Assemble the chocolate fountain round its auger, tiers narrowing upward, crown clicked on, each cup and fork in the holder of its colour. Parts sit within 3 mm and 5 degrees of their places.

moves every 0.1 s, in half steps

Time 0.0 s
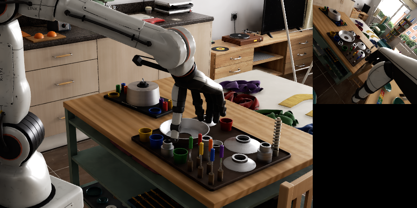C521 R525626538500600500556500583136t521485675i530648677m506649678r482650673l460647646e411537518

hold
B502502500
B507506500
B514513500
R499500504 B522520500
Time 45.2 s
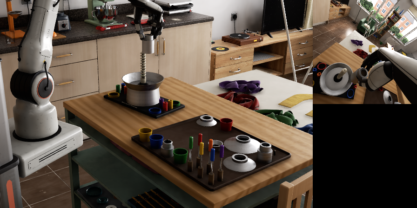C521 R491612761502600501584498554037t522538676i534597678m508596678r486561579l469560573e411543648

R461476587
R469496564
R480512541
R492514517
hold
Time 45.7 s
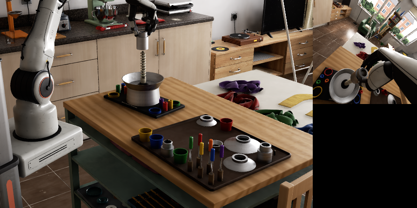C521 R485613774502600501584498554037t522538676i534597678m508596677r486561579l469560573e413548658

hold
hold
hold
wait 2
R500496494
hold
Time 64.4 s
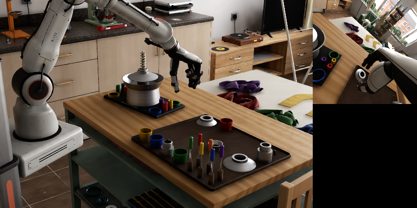C521 R535659711506600497581497559064t521524677i534609678m509609678r486557594l470555584e429547642

R566510414501502501500
R566510414
R565510415500502500500
R563510417501502499500
R563512414501502499500
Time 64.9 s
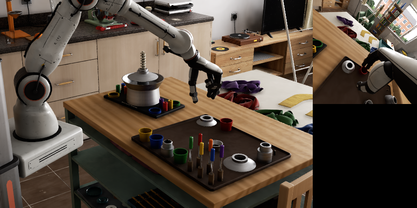C521 R553662688504600498582498558064t521524677i534609678m509609678r486557594l470555584e439551636

R565510415501502499500
R563510417500502500500
R562510418500502500500
R562510418503504500500
R563510417
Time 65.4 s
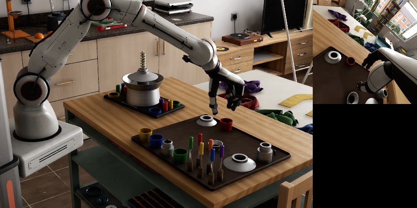C521 R570666665503600500583498556064t521524677i534609678m509609678r486557594l470555584e451559629

R565510415
R565508418500502500500
R562508418
R563510417501502499500
R563512417
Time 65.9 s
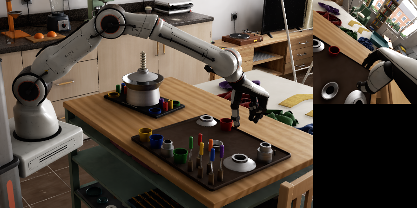C521 R588669642502600501583498555064t521524677i534609678m509609678r486557594l470555584e464572620

R565514418501502499500
R561518422
R543526444501502499500
R525532466
R510520487500502497500
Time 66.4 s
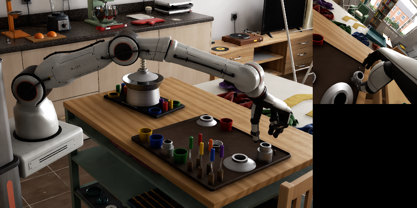C521 R601675625501600502584498554064t521524677i534609678m509609678r486557594l470555584e475591612

R500504497
hold
hold
hold
hold
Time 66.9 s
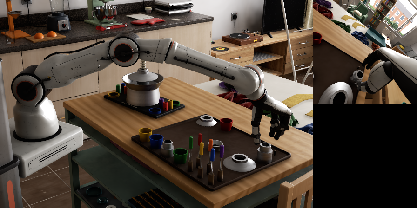C521 R602677624502600502584497554064t521524677i534609678m509609678r486557594l470555584e475591612

R496498502
R496498504
hold
hold
hold
R497508497t500506500i500494500m500495500
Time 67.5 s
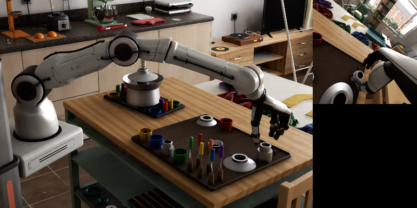C521 R602677625502600502584497554064t521524677i534609678m509609678r486557594l470555584e475591612

R497520497
R499530499t500501500i500499500m500499500
R497530500t500506499i500497499m500498499r500500499l500500499
R497526500t500501500i500499500m500499500r499500500l500500501
R497518500
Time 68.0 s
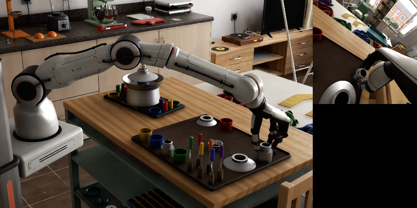C521 R602685625502600502584497554052t521530677i534603678m509604678r486557594l470555584e476594612

R497508500l500500501
hold
Rr501500500
hold
Rt500504500i500496500m500497500
R497496500t500509500i500491500m500492500
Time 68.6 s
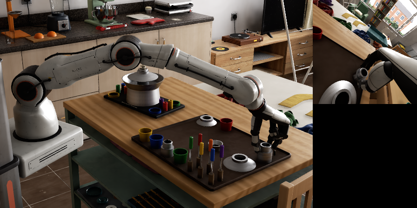C521 R602686625502600502584497554049t521531677i534601678m509602678r486557594l470555585e476594612

Rt500512500i500488500m500488500
R497496500t500503499i500498499m500498499l501500499
Rt501508498i499496499m500498499r500500497l501501497
Rt502517495i498493497m500495497r500500496l501500496
Rt502522494i498489497m499491497r500500496l501500496
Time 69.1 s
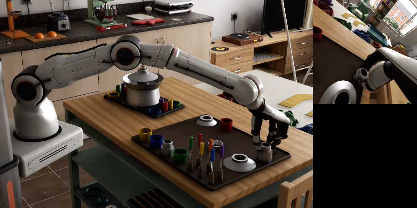C521 R602685625502600502584497554034t522540676i533595678m509596677r486557591l470556582e476594612

Rr500500496l501501496
Rt501521494i499487497m500490497r499500496l501501496
Rr499500496
R497492500t501514497i499491498m500494498r500501496l500500497
R497476500t501514497r500501496l500501497
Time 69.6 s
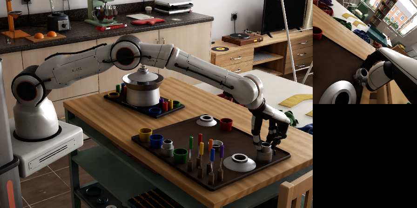C521 R602685625502600502584497554033t521540676i534594678m509595677r486557585l470557576e476594612

R492456506r500501496l500501497
R474442527r499501496l500501497
R454438553t501517496i499491498m500493498l500501498
R444444571t501519495i499489498m500492498r500502498l500501498
R435452576t502522494i498488497m500491497r500502499l500501499
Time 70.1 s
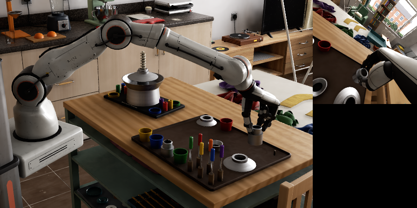C521 R593671637503600502584496554033t521540676i534594678m508595677r486559580l469559573e468578617

R434460578r500502499
R434458581t502523493i498486496m500489496r499502499
R435460579
R434460578
R432460579
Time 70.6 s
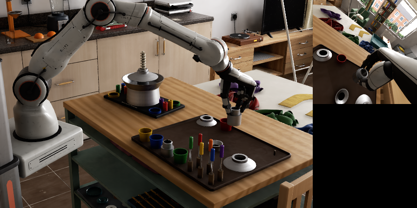C521 R575661659503600502584496553032t521541676i534594678m509594677r485561579l469559572e454561625

R434458578
R435458576
R435458579
R435460579
R435460579
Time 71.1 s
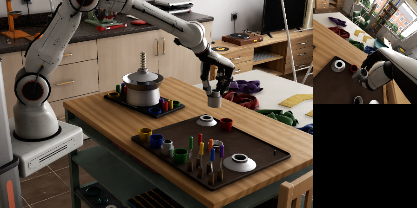C521 R559650680503600502584497554032t521541676i534594678m509594677r485561579l469559572e440551632

R434458578
R435458576499498501500
R435458576
R437460578
R435460579
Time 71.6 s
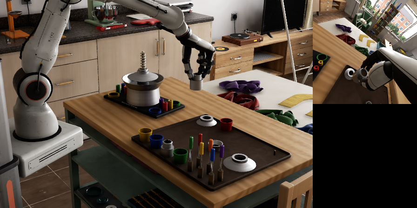C521 R543641700503600501584497554032t521541676i534594678m509594677r485561579l469559572e427545636

R434460578
R434458578
R435460576
R435460579
R435460576
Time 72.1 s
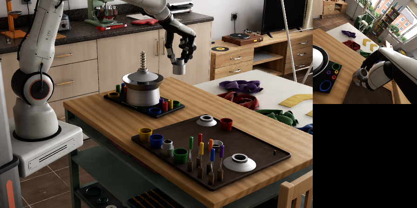C521 R524630724503600501584497554032t521541676i534594678m509594677r485561579l469559572e419543639

R435458576
R438458576
R437460578
R437462578
R435460576
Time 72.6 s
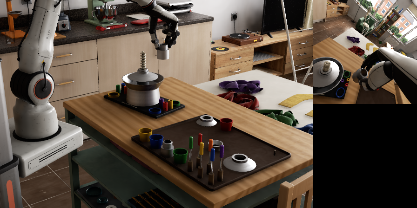C521 R507619746503600501584497554032t521541676i534594678m509594677r485561579l469559572e414543644

R437460575
R435460576
R435466579
R437480578
R438498574
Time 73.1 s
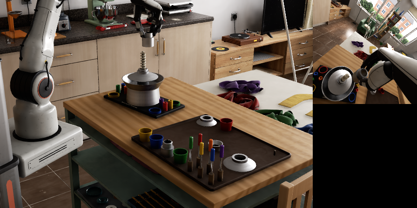C521 R490612768502600501584497554032t521541676i534594678m509594677r485561579l469559572e413546653

R454520553
R477534527
R493524507
R499506499
hold
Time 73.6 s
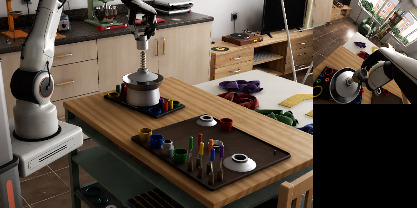C521 R485617774502600501584498554032t521541676i534594678m509594677r485561579l469559572e412548658

hold
R501498496
hold
R500504494
R501518493504500501500
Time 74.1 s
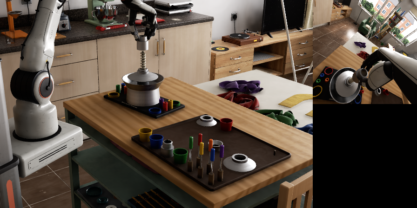C521 R485618774502600501584497554032t521541676i534594678m509594677r485561579l469559572e412548658

R501538493
R501556496503500500500
R500570497
R500580497
R498570496
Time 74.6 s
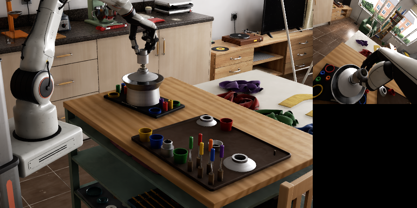C521 R485634773502600503584497554032t521541676i534594678m509594677r485561579l469559572e413548659

R498550496
R500532497t503522494m500488496
R500524497
R500516497
R500506497
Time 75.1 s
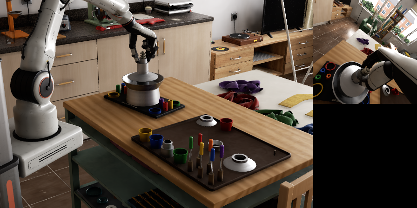C521 R485645773502600504584497554032t522540676i534594678m509594677r485561579l469559572e414550661

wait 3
Rt501517496i498490498m500492497
R500496497t500506499i499497499m500497499
Rt500499500i500501500m500501500
Rt500499500i500501500
Rt500499500i500502500m500502500
R500494497t500498500i500502500m500502500
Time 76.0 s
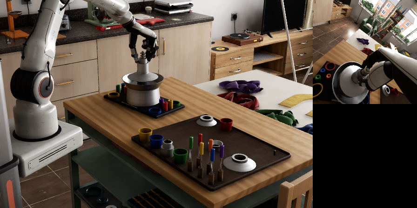C521 R486644773502600503584497554037t522538677i534596678m509596677r485561579l469559572e414550661

R500470497t500494500i500506500m500506500r500499502l500499502
R503442491t500488500i500511500m500512500
R514424471t500487500i500512500m500512501r500497508l501497507
R531430447r500498506l501499504
R545458424499500499500l501498508
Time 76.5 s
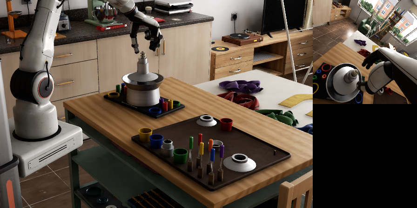C521 R490629766502600504584496554065t522524677i534610678m509610678r486558587l469557578e413546655

R553488410497500500500m500501500r500500503l501499506
R554512405497502500500r500500503
R555522408r500500503
R553528410499500499500r500500503l501500501
R552530408r500500503l501500501
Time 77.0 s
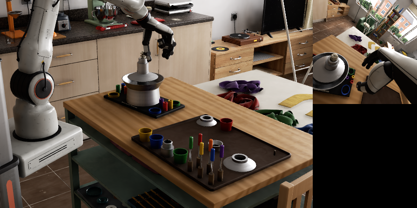C521 R505634741503600502584496554066t522523677i534610678m509610678r486558591l470555584e413542643

R552530408496500499500r500500503
R552530411
R552532411
R550532410497502497500
R552532408
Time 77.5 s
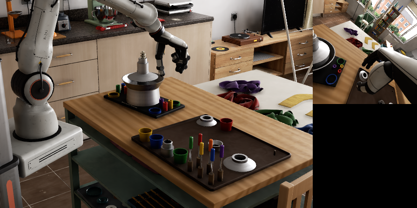C521 R519643716504600500584496554066t522523677i534610678m509610678r486558593l470555585e415541637

R552532408
R552532411496500499500
R553532410
R550532413
R552532408497500497500
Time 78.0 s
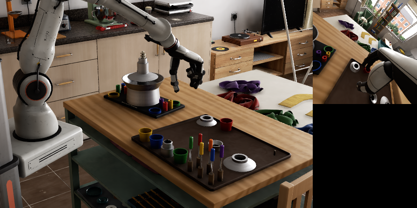C521 R534653692504600499584497554066t522523677i534610678m509610678r486558593l470555585e421542633

R552532408
R552532411497502497500
R550532410
R550532410497500497500
R552530411
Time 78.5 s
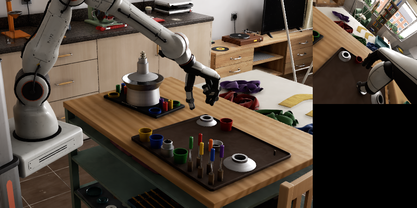C521 R547661670505600497584497554066t522523677i534610678m509610678r486558593l470555585e431546629

R553532410497500497500
R552532411
R549532411497502497500
R550532410
R550532413497500497500
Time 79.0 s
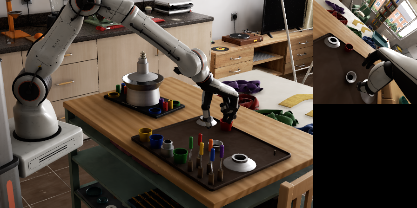C521 R563671643506600495584497554066t522523677i534610678m509610678r486558593l470555585e444552622

R552532411
R549530414497500497500
R550534413
R548538418
R534542441
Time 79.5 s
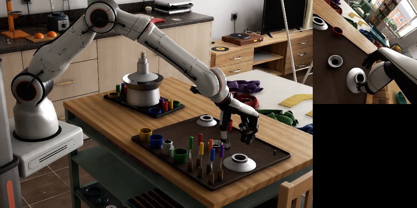C521 R576681620507600494584498554066t522523677i534610678m509610678r486558593l470555585e457564613

R519538466497502497500
R507522487
hold
R499496501500500497500
hold
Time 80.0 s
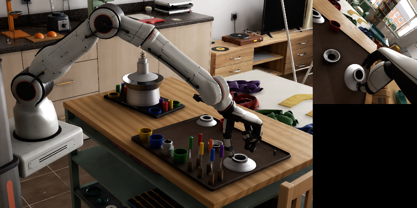C521 R578686617508599493584497554066t522523677i534610678m509610678r486558593l470555585e461568611

hold
R496508502
R494518506
R494526506
R497526503
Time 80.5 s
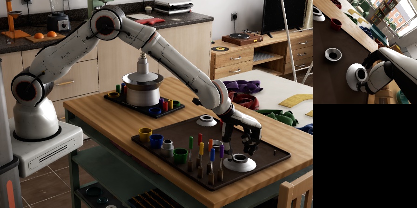C521 R578690617508599493584497554066t522523677i534610678m509610678r486558593l470555585e462569611

R497522500
R497514500
R497506500
hold
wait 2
R499496499t500506500i500494500m500494500
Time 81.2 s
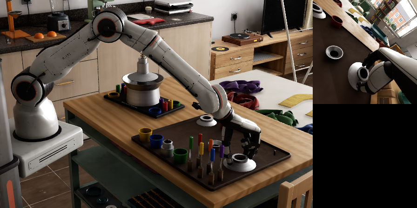C521 R578693617508599493584497554066t522523677i534610678m509610678r486558593l470555585e463571611

Rt500511500i500489500m500489500
R497496500t500504500i499498500m500498500
Rt500505499i499498499m500498499r500500497l500500497
R497498500t500507499i499497499m500497499r500500496
Rt500507499r500500496l501500496
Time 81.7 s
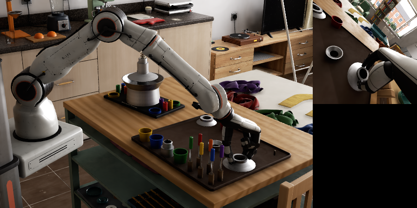C521 R578693617508599493584497554053t522530676i533604678m509605678r486558591l469556582e463571611

R499496501m500496499r500501497l501501497
R499494501t500508499m500496499r500501497
Rt500509499m500496499r500501497l500501498
R499494499t501510498i500496499m500495499r500501497l500501497
R497494500t501511498i500495499r500501497
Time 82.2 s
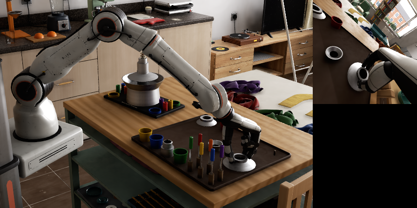C521 R578693617508599493584497554052t521530676i533603678m509604678r486559586l470557578e463571611

R497490500
R497480500t501512498i499493499m500493498r499501498l500501498
R496464504t501513498r499501498
R485442522t501514498i499492499m499492498r500501497l500501498
R471426542t501515497r500501498l501500498
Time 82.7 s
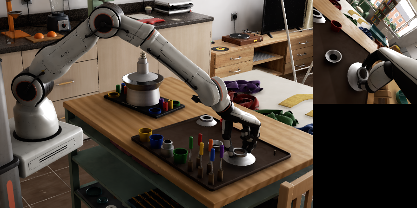C521 R577685619508599493584497554051t522531676i534603678m509603678r486560583l469558575e459566612

R460428562t501517497i499492499r500501498l501500498
R454442575
R449456582499498501500
R448458586t502517497i499491498m500492498r500501498l500501499
R445460586
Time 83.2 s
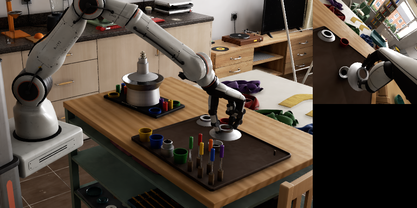C521 R565670639509599492584497554050t521531676i534603678m508603678r486561581l469559573e445554621

R447462585
R448462583
R447462585
R445460586
R448462583
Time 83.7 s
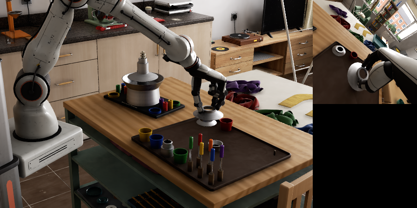C521 R551660662509599492584497554050t522531677i534602678m508602678r486561580l469559572e432546628

R447462585
R447462585
R448462583
R448462583
R447462585
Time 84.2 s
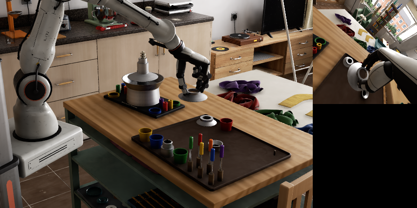C521 R537651686509599492584497554050t522531677i534602678m508602678r486561580l469560572e421542632

R447460585
R448462583
R447462585
R448462583
R448460583
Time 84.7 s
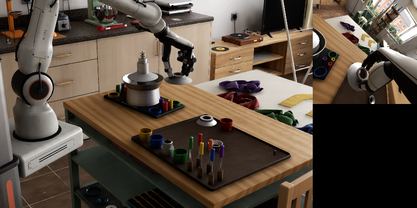C521 R523640709509599492584497554050t522531677i534602678m508602678r486561580l469559572e414541635

R449462582
R447462585
R447464585
R449462582
R449462582
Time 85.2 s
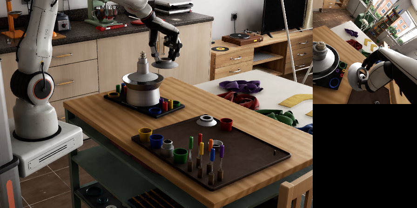C521 R510631733508599492584497554050t522531677i534602678m508602678r486561580l469560572e412541641

R448462583
R448462583
R449464582
R449466582
R447468585
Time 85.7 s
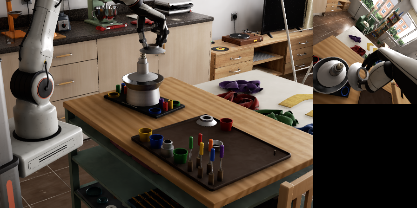C521 R496621756508599492584497554050t522531677i534602678m508602678r486561580l469559572e412545651

R447482582
R451498577
R466522556
R482534527
R493526507
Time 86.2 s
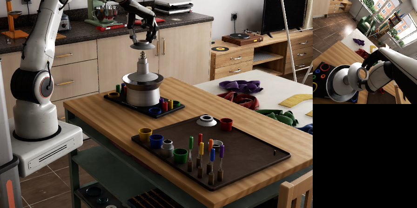C521 R485624774508599492584498554050t522531677i534602678m508602678r486561580l469559572e412550663

hold
hold
hold
hold
hold
R501496496
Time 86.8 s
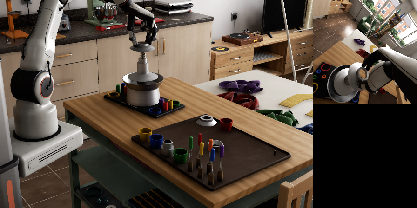C521 R485625774508599493584497554050t522531677i534602678m508602678r486561580l469559572e412550662

R503496494
R503498494
R501498496
hold
hold
R499512499500500497500
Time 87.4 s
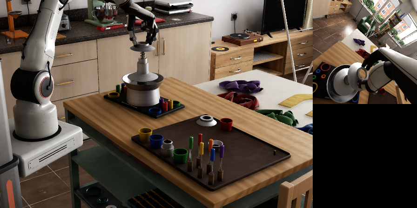C521 R485625774508599493584497554050t522531677i534602678m508602678r486561580l469559572e413550662

R499530499498500496500
R499552499
R500562497
R500556497
R498540496i498491498m501493498
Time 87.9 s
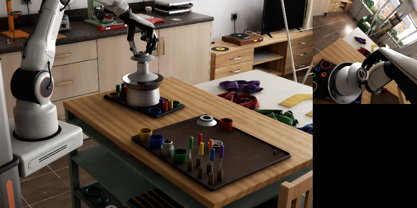C521 R485638774510599492584496554050t522531677i534602678m508602678r486561580l469559572e413552665

R498526496
R500522497
R500522497
R500522497
R500512497
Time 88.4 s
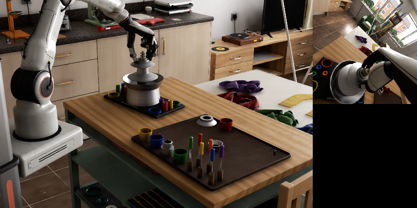C521 R485645774510599492584496554050t522531677i533602678m509603678r486561580l469559572e414552666

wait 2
Rt501509498i499495499m500496499
R500496497t500501500i500499500m500499500
Rt500499500i500501500m500501500
Rt500499500i500502500m500502500
Rt500498500i500503500m500503500
